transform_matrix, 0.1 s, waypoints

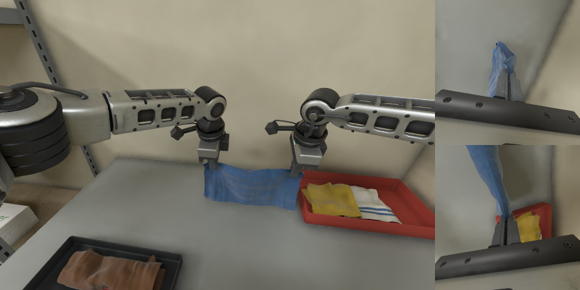R 509 -262 177, 20 -5 -98, 95 -25 21, 2. L 567 -41 176, 24 -6 -97, 94 -25 25, 2. Base. Head -6 32. Camera 129 -9 512, 85 -9 -52, -10 -100 0
right matrix: 0.258 0.945 0.199 0.509 0.966 -0.253 -0.052 -0.262 0.001 0.206 -0.979 0.177; gripper: 0.002
left matrix: 0.252 0.938 0.238 0.567 0.968 -0.245 -0.061 -0.041 0.002 0.246 -0.969 0.176; gripper: 0.002
base: 0.000 0.000 0.000
head: -0.100 0.552

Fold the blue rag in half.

right matrix: 0.259 0.924 0.281 0.541 0.966 -0.247 -0.076 -0.271 0.000 0.291 -0.957 0.175; gripper: 0.004
left matrix: 0.252 0.915 0.315 0.599 0.968 -0.238 -0.083 -0.049 -0.001 0.325 -0.946 0.174
base: 0.000 0.000 0.001
head: -0.091 0.562
